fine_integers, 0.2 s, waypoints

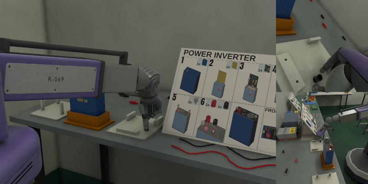R 700 -245 24, 0 0 -100, 100 7 0, 14, tips 15 25 122, 15 71 123, 7 36 87, -9 31 78, -18 32 70. Base. Camera -546 -453 535, 94 18 -29, 18 -98 -2
70025,-24538,2434,-21414,-22979,-21,1357,1483,2487,12168,1462,7053,12282,651,3636,8671,-868,3142,7792,-1806,3235,6972,0,0,0

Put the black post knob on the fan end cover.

69977,-24528,2069,-21419,-22980,-32,1331,1439,2469,12240,1502,7134,12315,649,3643,8686,-858,3141,7750,-1779,3265,7048,-2,1,0
